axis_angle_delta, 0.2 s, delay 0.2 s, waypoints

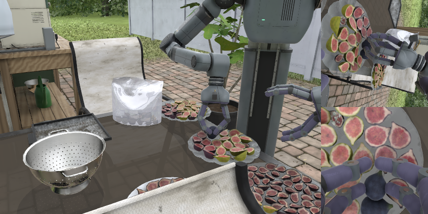R 475 -218 65, 31 2 -95, 8 -100 0, 3, tips 22 -12 173, 22 10 172, -22 24 176, -22 -23 176. L 539 4 188, -19 -89 -43, -9 -42 90, 144, tips 22 82 176, 22 -82 176, -22 -82 176, -22 82 176. Camera 1460 -146 547, -89 -26 -37, -28 96 0

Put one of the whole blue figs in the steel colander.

right position: 0.0 0.0 4.5; rotation: 0.91 -0.21 0.35 0.4; gripper: 0.3; thumb: 0.0 -0.1 0.0; index: 0.0 -0.1 0.0; middle: 0.0 -1.2 -0.3; ring: 0.0 1.3 -0.4
left position: 0.0 0.0 0.0; rotation: -0.06 0.40 -0.91 0.3; gripper: 14.3; thumb: 0.0 0.0 0.0; index: 0.0 0.1 0.0; middle: 0.0 0.1 0.0; ring: 0.0 0.0 0.1
